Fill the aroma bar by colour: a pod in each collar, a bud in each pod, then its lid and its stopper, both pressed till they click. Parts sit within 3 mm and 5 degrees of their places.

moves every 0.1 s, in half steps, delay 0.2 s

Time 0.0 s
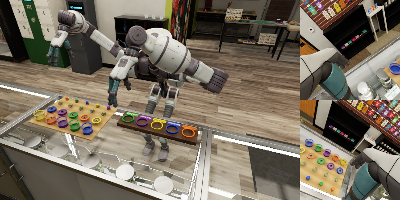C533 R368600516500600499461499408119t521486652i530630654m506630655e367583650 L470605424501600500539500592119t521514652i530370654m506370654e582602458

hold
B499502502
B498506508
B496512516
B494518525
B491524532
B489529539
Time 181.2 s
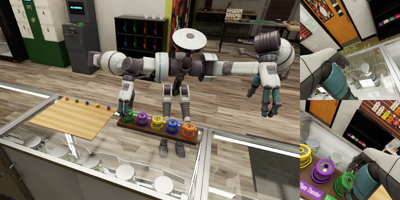C533 R471649451499600497468497405048t521520653i534591654m509588654e404617563 L617604412500600500499500600119t521514652i530370654m506370654e693605504

Rt500490500i500511500m500516500
Rt501490500i500512500m500515500
Rt501493500i500509500m500510500
Rt500497500
hold
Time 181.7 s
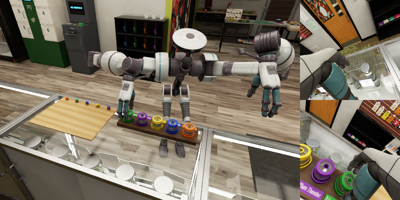C533 R472649451499600497468497405072t521511653i534603654m509604654e404617563 L617604412500600500499500600119t521514652i530370654m506370654e693605504

Rt500501500
Rt500501500
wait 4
R500498500
R500494500
R500490500
R500486500
R499482502497500501500
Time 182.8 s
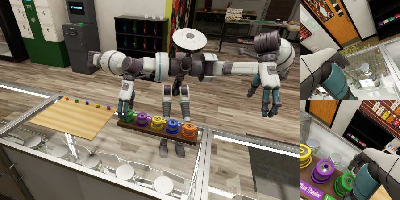C533 R471648451499600497468497405076t521510653i534606654m509606654e404617563 L617605412500600500499500600119t521514652i530370654m506370654e693605504

R499480502495500502500
R498478504484500505500
R496478507472500511500
R494482513465500512500
R490486515465500512500
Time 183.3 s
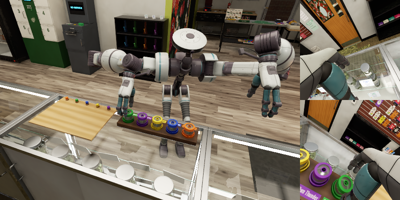C533 R471643451497599490468489406076t521510653i534606654m509606654e404616564 L617605412500600500499500600119t521514652i530370654m506370654e693605504

R488492514468500511500
R489496513475500510500
R491498509481500506500
R493498505487500503500
hold
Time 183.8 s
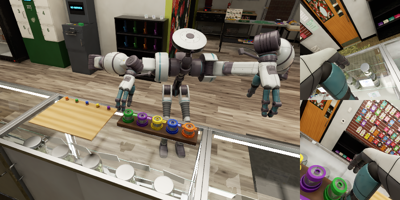C533 R468640454488592464470462412076t521510653i534606654m509606654e400626573 L617604412500600500499500600119t522514652i530370654m506370654e693605504

R500500500497500501500
hold
hold
hold
Rt506503501i500504500m500501500
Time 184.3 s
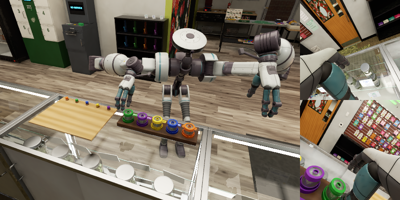C533 R468639454487590460471457414076t521510653i534606654m509606654e399629576 L617605412500600500499500600119t521514652i530370654m506370654e693605504

Rt536521500i501519497m500514502
Rt563551485i503548485m500535501
Rt564578463i503556476m498561488
Rt529590445i502544475m497561477
Rt492574450i501526478m498546473
Rt479542471m499522482
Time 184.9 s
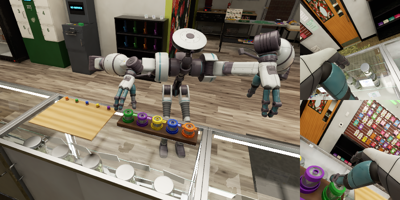C533 R468639454487591460471457414072t583553642i536650643m509642655e399629576 L617605412500600500499500600119t521514652i530370654m506370654e693605504

Rt488513491i499502498m500507493
Rt495492508i492473522m499474517
Rt492474516i487431536m499416524
Rt477458515i491399528m501378486
Rt462447502i496414510m503399450
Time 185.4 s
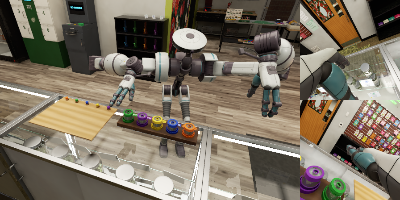C533 R468639454487591460471457414032t578623595i535669628m506682634e399629576 L617604412500600500499500600119t521514652i530370654m506370654e693605504

Rt463454492m504450445
Rt476471492i500484497
Rt488490494m500497491
Rt495498495m500499494
R506506496t498498498i500498500
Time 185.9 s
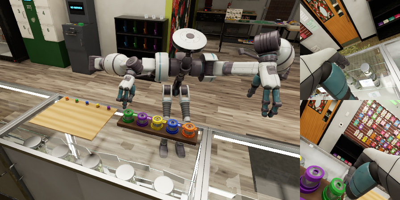C533 R468639454487591460471457414000t536558605i525565655m509555599e399629576 L617604412500600500499500600119t521514652i530370654m506370654e693605504

R517516493t498498498
R522524491t498498499i500497499
R516524495i501496499
R507522499
R502520501
